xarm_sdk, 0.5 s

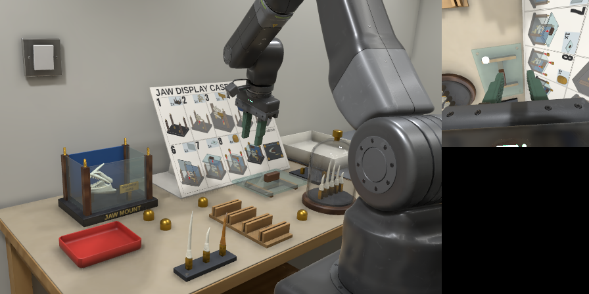R 593 -256 152, 20 -9 -98, 98 0 20, 38. Base. Camera -178 545 436, 72 -64 -27, -66 -75 4
arm.set_servo_cartesian([592.7, -255.7, 151.6, 168.4, 5.2, 89.0])
arm.set_gripper_position(294)
base.move(0.0, 0.0, 0.0)

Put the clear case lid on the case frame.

arm.set_servo_cartesian([573.5, -324.4, 110.4, 180.0, 0.3, 89.5])
